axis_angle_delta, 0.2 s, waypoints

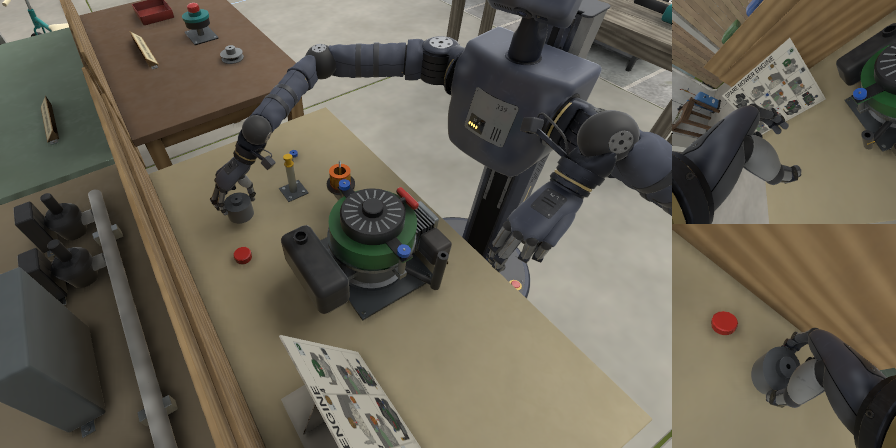R 700 -346 833, 0 0 -100, 99 -13 0, 68, tips 15 6 125, 24 89 126, 6 89 125, -9 40 61, -21 40 55. L 460 299 1072, 0 0 -100, -100 1 0, 63, tips 15 -8 124, 24 -85 125, 6 -85 125, -10 -40 66, -21 -39 60. Base. Camera 932 450 1639, -37 -53 -76, -78 62 -4

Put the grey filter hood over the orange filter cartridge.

right position: 0.0 0.0 2.1; rotation: -0.06 0.94 0.33 0.1; gripper: 5.3; thumb: 0.0 1.6 -0.1; index: -0.1 -0.8 0.0; middle: 0.0 -0.7 -0.1; ring: 0.0 0.0 -0.2; little: 0.0 0.0 -0.2
left position: 0.0 0.0 0.0; thumb: 0.0 0.0 0.0; index: 0.0 0.0 0.0; middle: 0.0 -0.1 0.0; ring: 0.0 0.0 0.0; little: 0.0 0.0 0.0
